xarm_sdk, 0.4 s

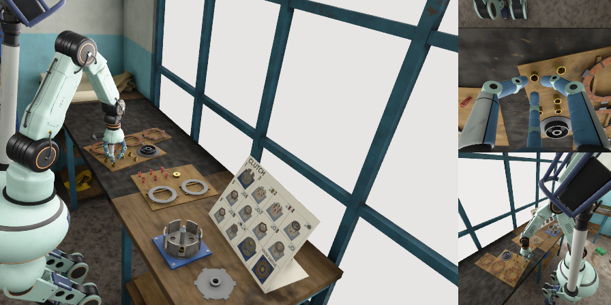R 308 200 59, -1 0 -100, 50 87 -1, 25, tips 0 -21 147, 18 10 147, -18 10 146. Base. Camera -160 -1184 922, 56 68 -48, 81 -57 15
arm.set_servo_cartesian([307.9, 199.7, 59.0, -179.7, -0.3, 150.3])
arm.set_gripper_position(152)
arm.move_thumb(0.0, -20.8, 146.6)
arm.move_index(17.8, 10.4, 146.8)
arm.move_middle(-18.0, 10.2, 146.3)
base.move(0.0, 0.0, 0.0)

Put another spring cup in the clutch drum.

arm.set_servo_cartesian([308.7, 200.2, 27.6, -179.7, -0.3, 150.3])
arm.move_thumb(0.0, -21.0, 146.7)
arm.move_index(17.8, 10.5, 146.9)
arm.move_middle(-18.2, 10.2, 146.3)
base.move(-0.1, -0.2, 0.0)
